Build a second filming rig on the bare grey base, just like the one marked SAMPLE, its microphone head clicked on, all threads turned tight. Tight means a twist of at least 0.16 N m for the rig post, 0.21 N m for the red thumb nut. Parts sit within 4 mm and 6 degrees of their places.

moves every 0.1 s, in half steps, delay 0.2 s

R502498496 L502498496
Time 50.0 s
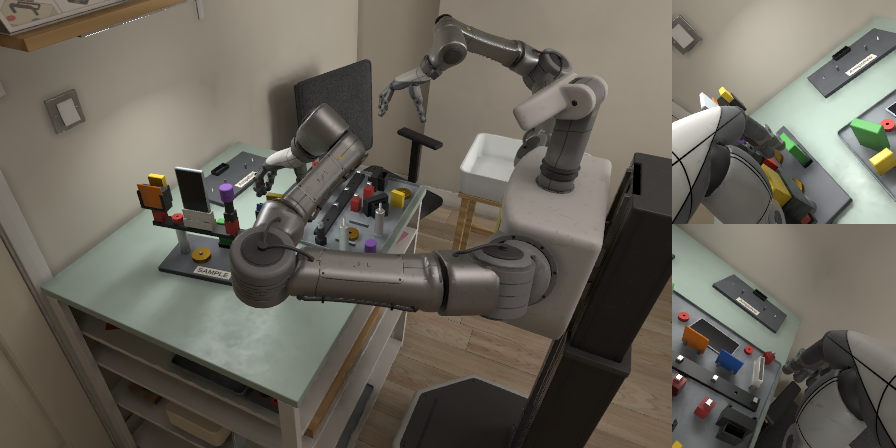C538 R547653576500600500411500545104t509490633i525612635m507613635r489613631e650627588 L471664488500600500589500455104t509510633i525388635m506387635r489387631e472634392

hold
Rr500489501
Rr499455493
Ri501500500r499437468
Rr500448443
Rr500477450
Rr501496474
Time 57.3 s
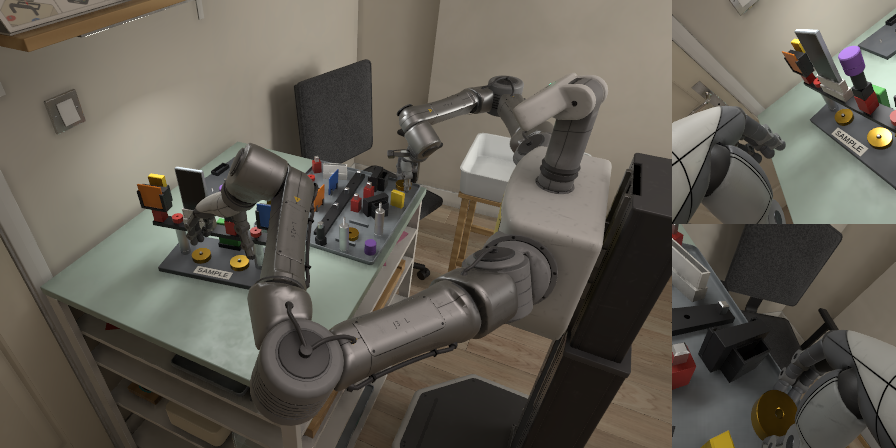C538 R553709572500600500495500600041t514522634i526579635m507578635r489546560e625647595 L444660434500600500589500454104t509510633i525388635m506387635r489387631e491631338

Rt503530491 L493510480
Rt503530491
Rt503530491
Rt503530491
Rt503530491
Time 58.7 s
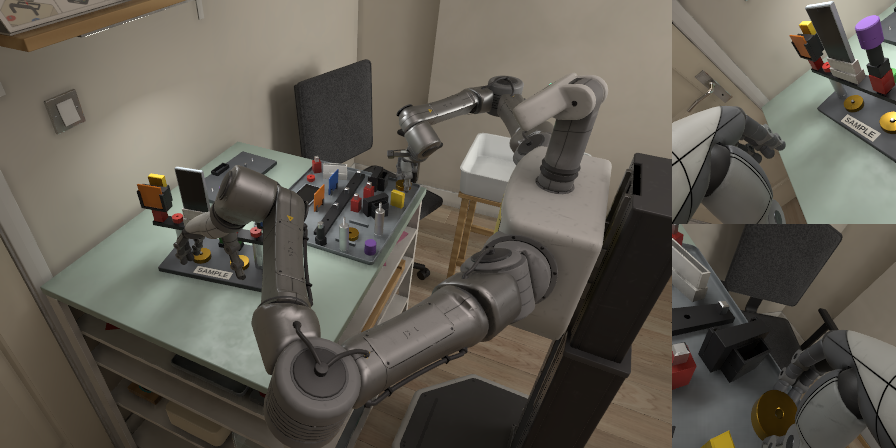C538 R553709572500600500495500600041t514522634i526579635m507578635r489546560e625647595 L442664429500600500589500455104t509510633i525388635m506387635r489387631e494631334

R519492554500506500500t503530491
R527490579500510500500t503530492
R531488592500510500500t503530492
R533486598502512501500t503530491
R534486601502512501500t503530491 L501498498
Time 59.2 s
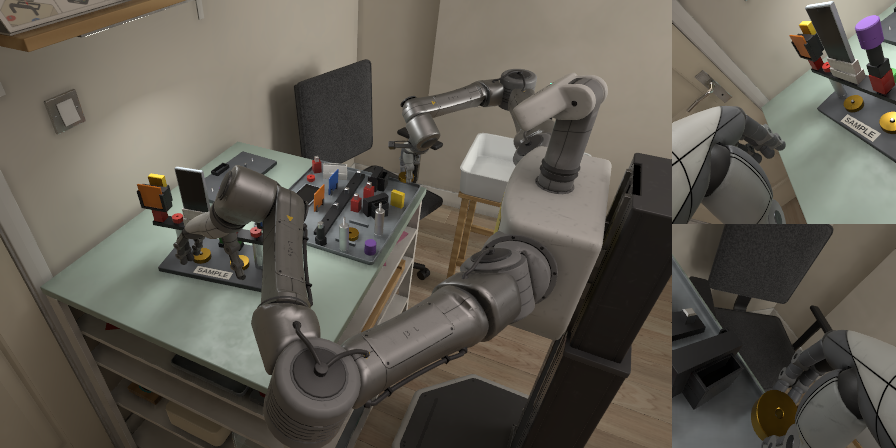C538 R558707588500600499501501600041t514522634i526579635m507578635r489546560e637639593 L442664429500600500589500455104t509510633i525388635m506387635r489387631e494631334

R534484601503512499500t503530491
R532484600503512499500t503530492
R532484600502512501500t503530492
R532484600502512501500t503530492
R532484600503512499500t503530491
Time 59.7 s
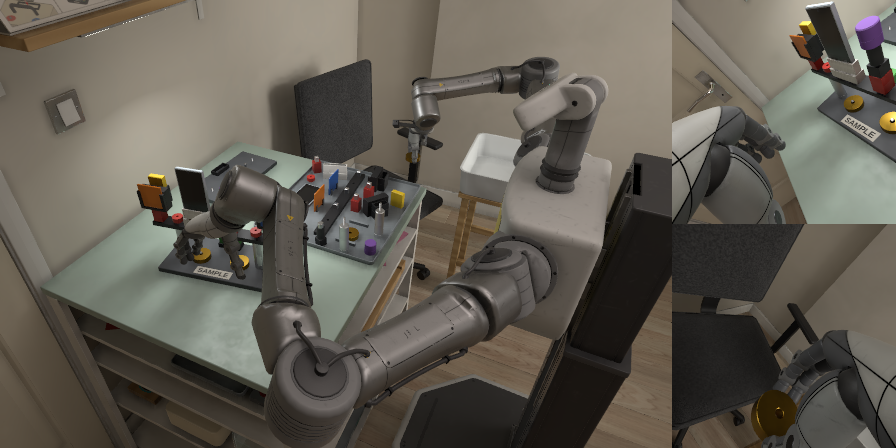C538 R566704615501600500512500599041t514522634i526579635m507578635r489546560e648631590 L442664429500600500589500455104t509510633i525388635m506387635r489387631e494631334

R532486595503512499500t503530491
R531488592502510501500t503530491
R526490578502508501500t503530492
R519492556503508499500t503530492
R510494531t503530492m499485495
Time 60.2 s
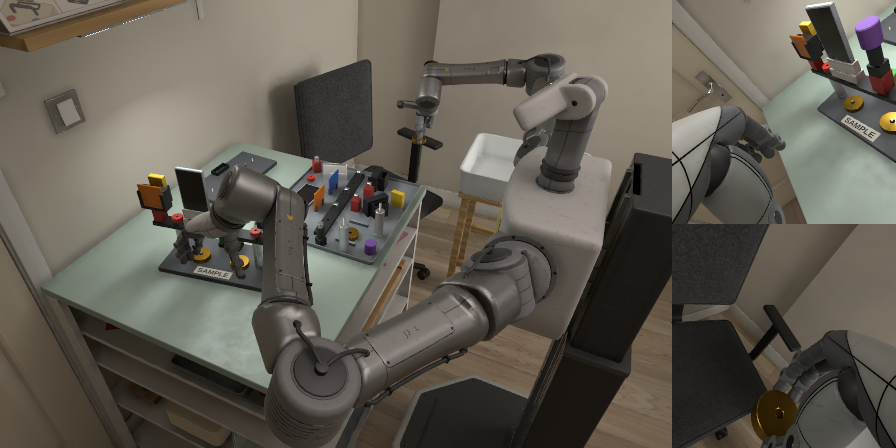C538 R574702640501600500522500598041t514522634i526579635m507578635r489546560e650630589 L442663429500600500589500455104t509510633i525388635m506387635r489387631e494631334

Rt503530491
R501496498t503530491
Rt503530491
Rt503530492
Rt503530492 B500499502
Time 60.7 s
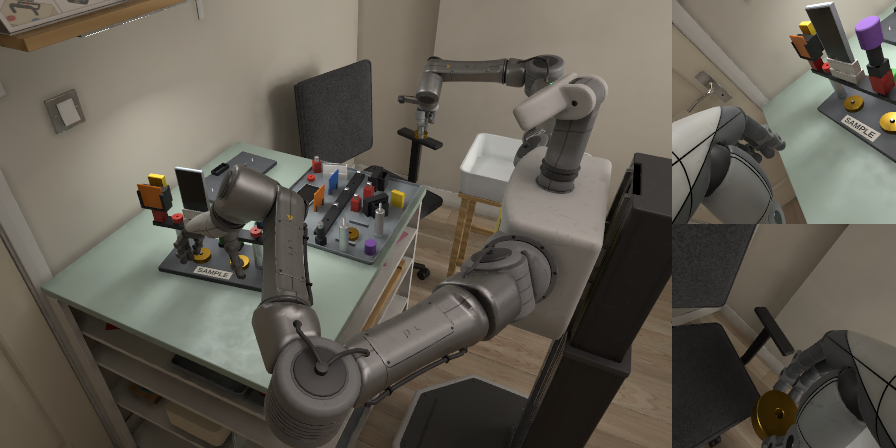C538 R576701644502600501524499597041t514522634i526579635m506578635r489546560e649630589 L442663429500600500589500455104t509510633i525388635m506387635r489387631e494631334

Rt503530492 B500496510
Rt503530491 B501491521
Rt503530491 B501486531
Rt503530491 B502482541
Rt503530492 B502478550
Rt503530492 B503474559
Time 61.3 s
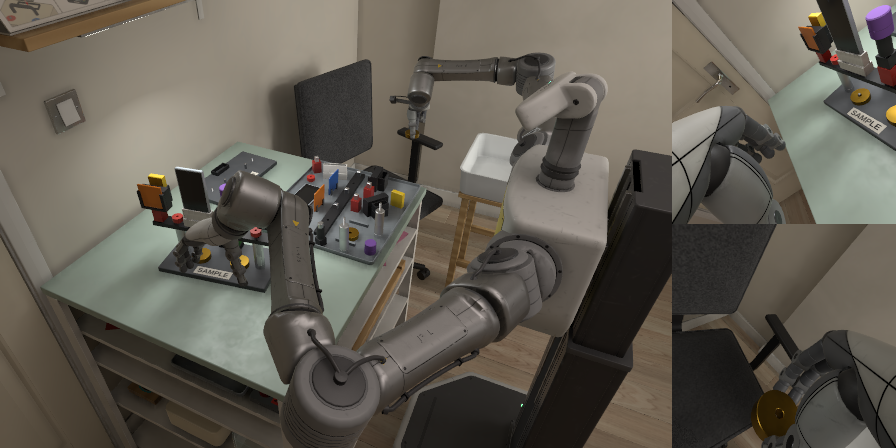C538 R563701645502600501517499599041t514522634i526579635m506578635r489546560e637630597 L444664421500600500592500461104t509510633i525388635m506387635r489387631e505631329

Rt503530492 B503471566
Rt503530491 B504468572
Rt503530491 B504466576
Rt503530491 B504465579
Rt502530492 B504465581
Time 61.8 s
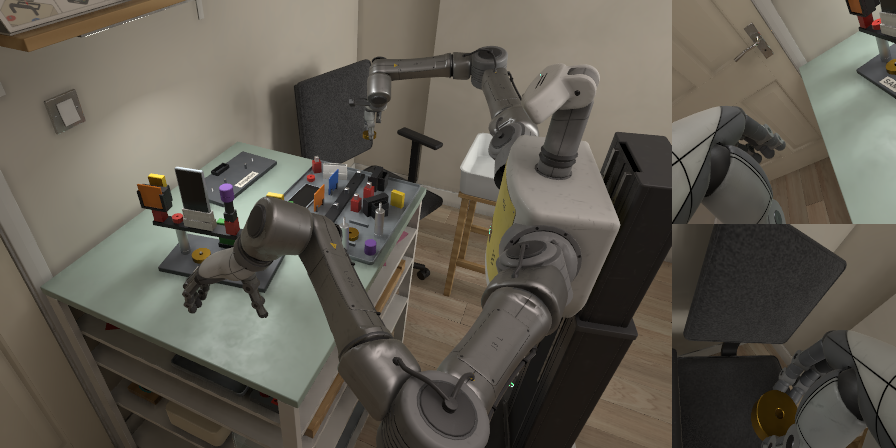C538 R519701641501600501493499600041t514522634i526579635m506578635r489546560e601630613 L457663396500600500599500484104t509510633i525388635m506387635r489387631e540631321

Rt502530492 B505465581
Rt502530492 B505466579
Rt502530492 B504467576
Rt502530491 B503469570
Rt502530491 B503472564
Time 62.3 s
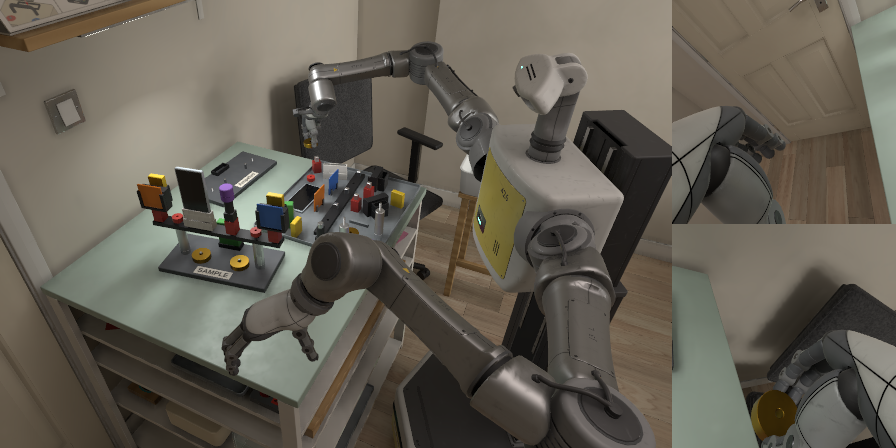C538 R464702620501600502462499592041t514522634i526579635m506578635r489546560e555630619 L483664367500600500599500516104t509510633i525388635m506387635r489387631e582631322

Rt502530491 B503475557
Rt502530492 B502479549
Rt502530492 B501483540
Rt502530492 B501487530
Rt502530491 B501492518
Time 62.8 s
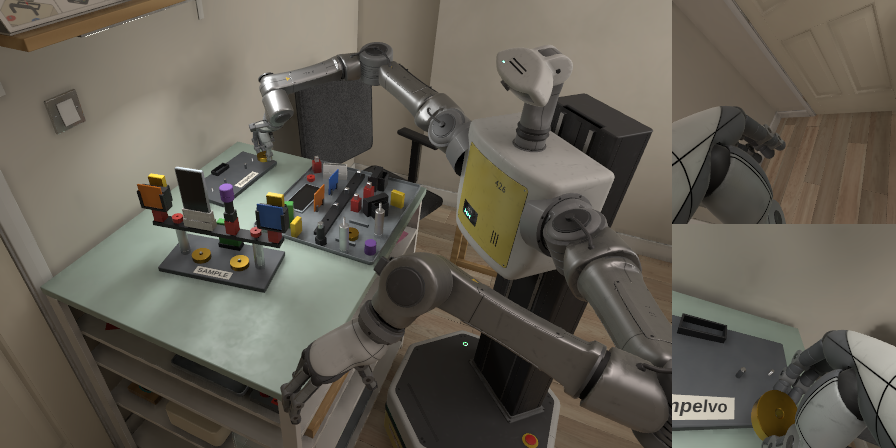C538 R436702600501600502445499584041t514522634i526579635m506578635r489546560e524630616 L502664355500600500594500534104t509510633i525388635m506387635r489387631e609631329

Rt502530491
Rt502530492
Rt502530492
Rt502530492
Rt502530491
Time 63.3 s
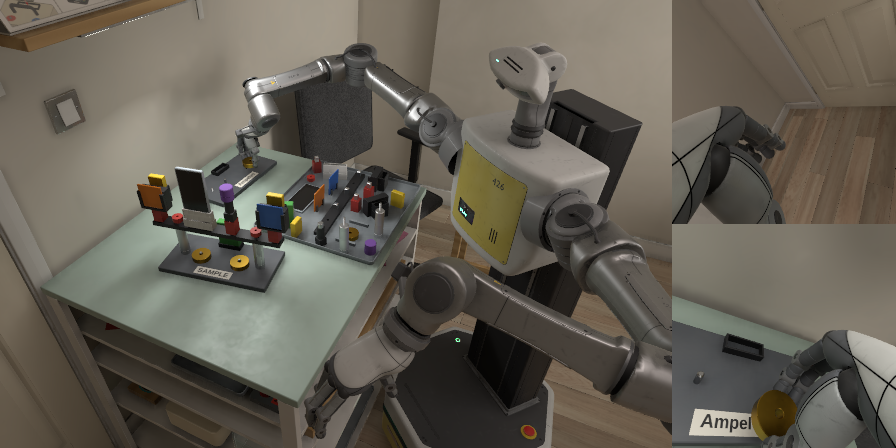C538 R430701594500600502441499581041t514522634i526579635m506578635r489546560e519630615 L507664353500600500592500539104t509510633i525388635m506387635r489387631e613631331

Rt502530491
Rt502530492
Rt502530492
Rt502530492
Rt502530491
R501496503t502530491
R494502515500502500500t502530492
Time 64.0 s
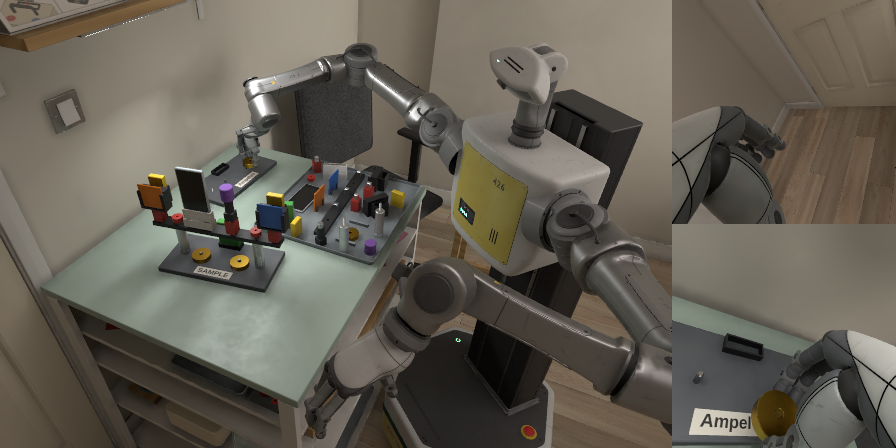C538 R430701594500600502441499581041t514522634i526579635m506578635r489546560e519630615 L507663353500600500592500539104t509510633i525388635m506387635r489387631e613631331

R486508529500504500500t502530492
R478514545500506500500t502530492
R473516554500508500500t502530491
R477514547t502530492
R483508534501504503500t502530492
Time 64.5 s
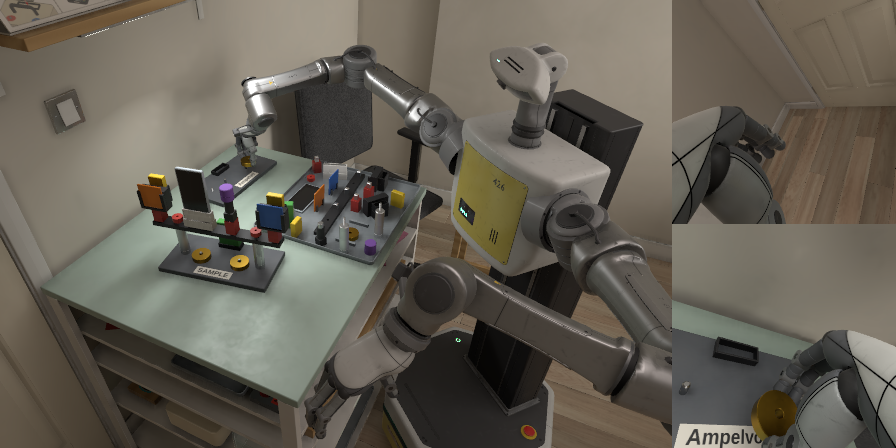C538 R426704602501600502444499583041t514522634i526579635m506578635r489546560e517633614 L507663353500600500592500539104t509510633i525388635m506387635r489387631e613631331

R495500518t501530492
R500496504t501530492
Rt501530492
Rt501530491
R504498497500500500500t501530491
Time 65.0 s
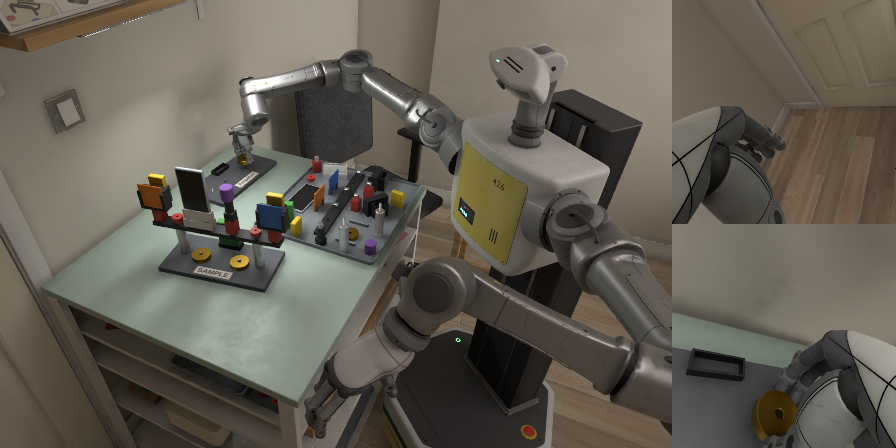C538 R422707608500600502447499585041t514522634i526579635m506578635r489546560e517635614 L507663353500600500592500539104t509510633i525388635m506387635r489387631e613631331

R504502497t501530491
R504508497t501530492
R501510498t501530492
R501510498t501530492
R503506499t501530491
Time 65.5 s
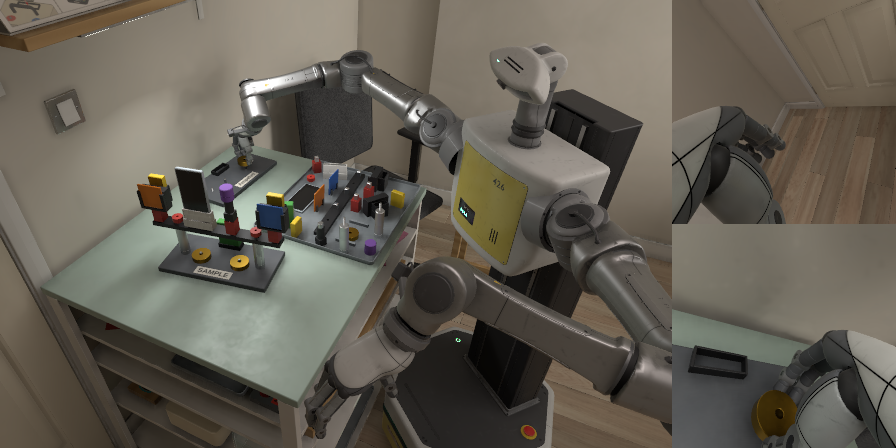C538 R422709608501600502447499584041t514522634i526579635m506578635r489546560e516636614 L507663353500600500592500539104t509510633i525388635m506387635r489387631e613631331

Rt501530491
Rt501530491
R503494499500500500500t501530492
R503496499t501530492
R503508499t501530492
R503522499t500523495i499488498m500489497
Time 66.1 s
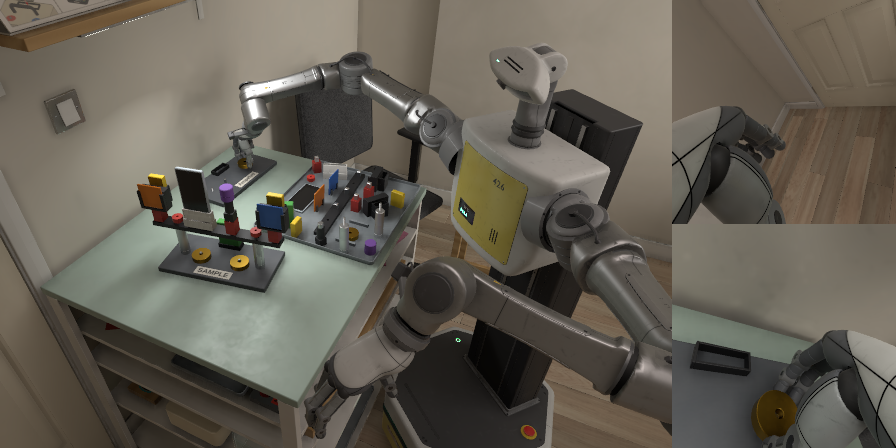C538 R422710608501600502447499585041t514522634i526579635m506578635r489546560e516636614 L507663353500600500592500539104t509510633i525388635m506387635r489387631e613631331

R503518499t500508499i500496499m500496499
Rt500499500i500501500m500501500
hold
Ri500501500m500501500
Rt500500499i500501500
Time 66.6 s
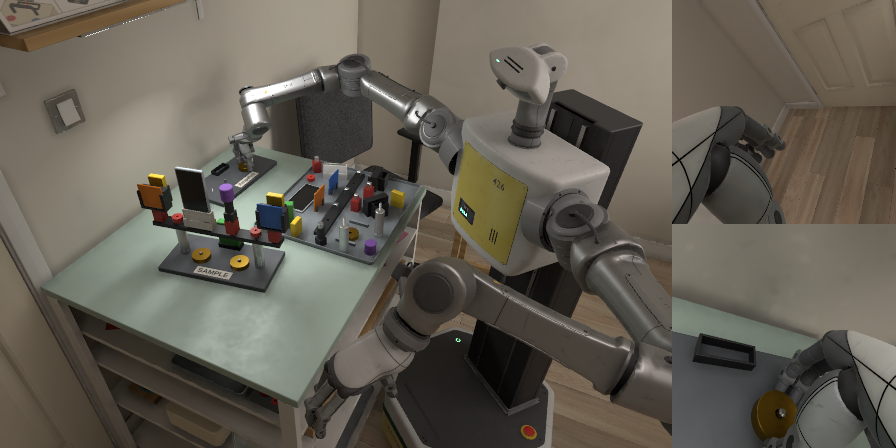C538 R422714608501600502447499585046t513519634i526582635m506580636r489546560e515638613 L507663353500600500592500539104t509510633i525388635m506387635r489387631e613631331

Rt500498500i500503500m500502500
Rt499493500i499506500m500507500r500499503
Rt499492500i500509500m500510500r500499506
Rr500499506
Ri500503500m500503500r500499506
Rr500499505
Rr500499504
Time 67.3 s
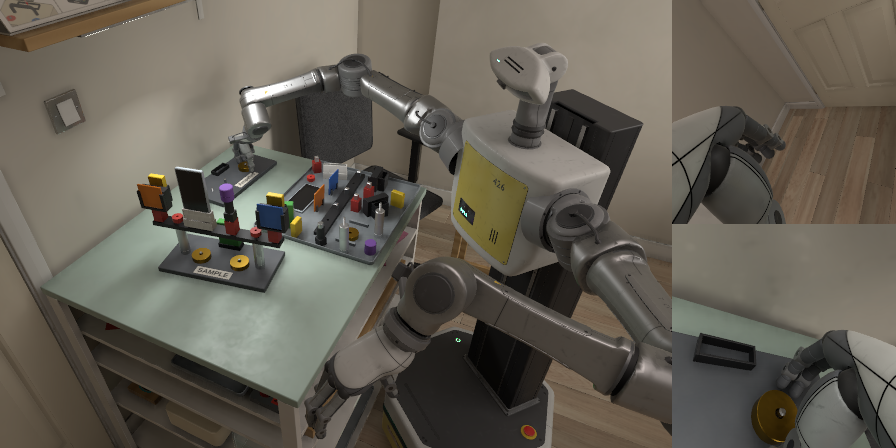C538 R422714608501600502447499585063t512512634i526591635m506590636r489545566e515638613 L507663353500600500592500539104t509510633i525388635m506387635r489387631e613631331

hold
Rt500501500
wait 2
R509478491500508500500
R519458483500518500500
R532446470500532500500
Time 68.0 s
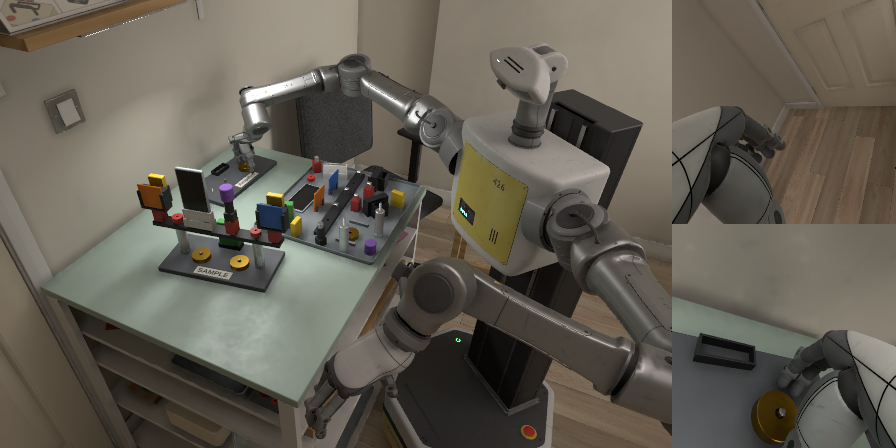C538 R422713608501600502447499585062t512512634i526591635m506590636r489544571e515637613 L507663353500600500592500539104t509510633i525388635m506387635r489387631e613631331

R546446457500546500500
R555456446498558499500
R560470440499566497500
R563484439501568498500
R563494439501566498500e466518475
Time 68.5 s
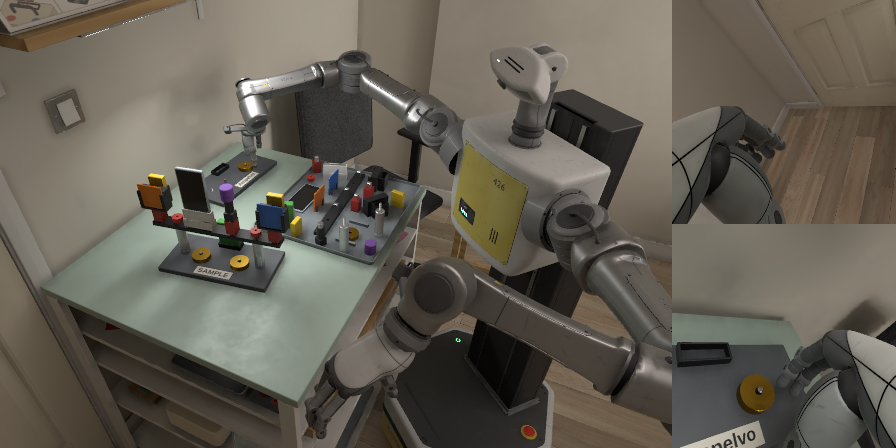C538 R433701597500600500484500599062t512512634i526591635m506590636r489544571e512636611 L507663353500600500592500539104t509510633i525388635m506387635r489387631e613631331

R560498444499562497500e470512476
R553500449499556497500e474496477
R542502461499542497500e478490479
R528502474499528497500e485490485
R516500488499516497500e491492491
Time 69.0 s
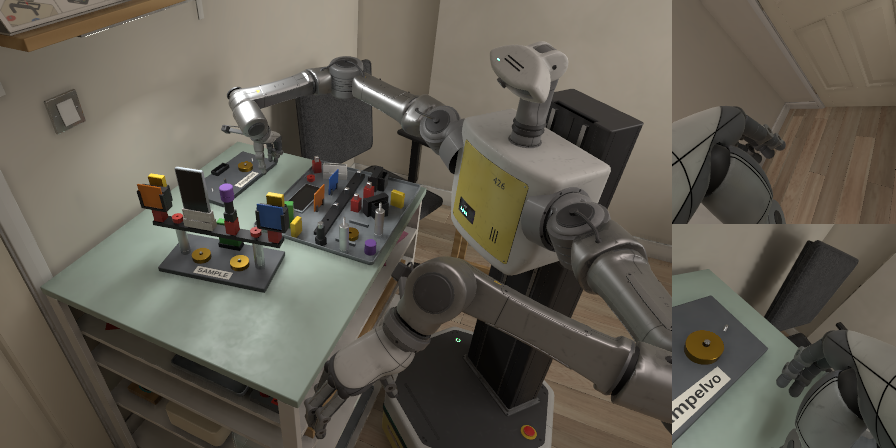C538 R447701583500600500538500593062t512512634i526590635m506590636r489544571e506636606 L507664353500600500592500539104t509510633i525388635m506387635r489387631e613631331

hold
hold
R503498499500500500500
R503498499
B499500501
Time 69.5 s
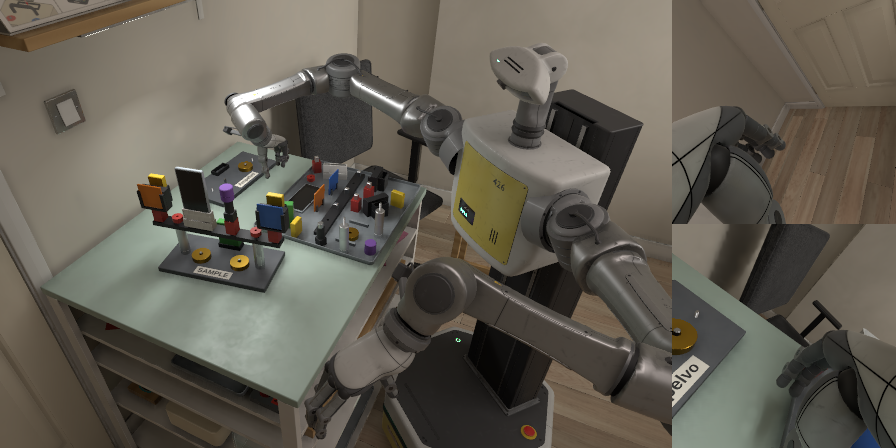C538 R450701581501600500547499588062t512512634i526590635m506590636r489544571e506635605 L507663353500600500592500539104t509510633i525388635m506387635r489387631e613631331

B494496510
B485489527
B476481544
R506496506 B470476555
B467474561
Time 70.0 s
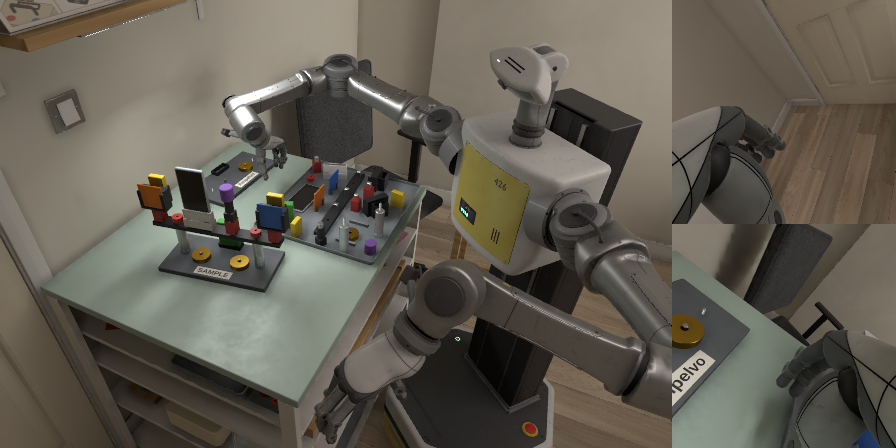C538 R447701575501600500542499591062t512512634i526590635m506590636r489544571e501635603 L517664351501600500590499543104t509510633i525388635m506387635r489387631e629631338

B468475559
B473479549
B481485535
B491493517
hold
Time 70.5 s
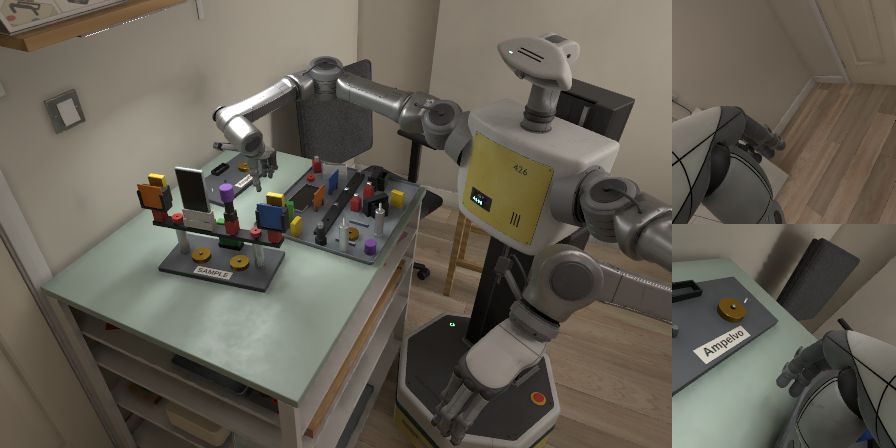C538 R443701560501600500523499597062t512512634i526590635m506590636r489544571e490635596 L555663354500600500580500560104t509510633i525388635m506387635r489387631e665631360

hold
hold
hold
hold
hold
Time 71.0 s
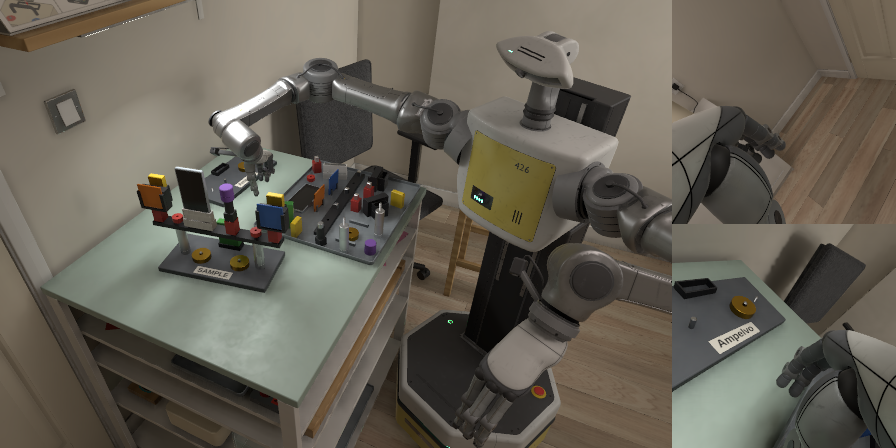C538 R442701557501600501521499598062t512512634i526590635m506590636r489544571e489635596 L558664353500600500579500562104t509510633i525388635m506387635r489387631e666631361

hold
hold
hold
R516494495500512500500e496490491
R531488485500524500500e494480485
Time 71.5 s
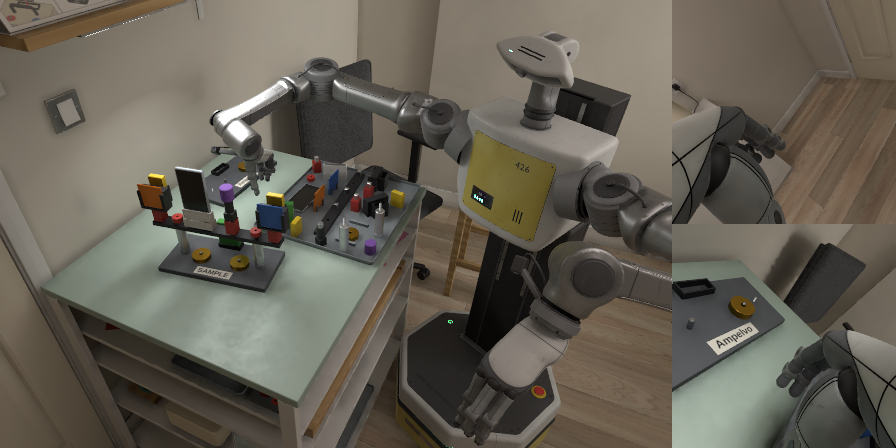C538 R442701558501600500521499598062t512512634i526590635m506590636r489544571e489635596 L558664354500600500579500562104t509510633i525388635m506387635r489387631e666631361

R547482473500540500500e493476483
R559478466500552500500e496476486
R570476463500560500500e497482489
R577474460498564499500e502480496
R578476458498568499500
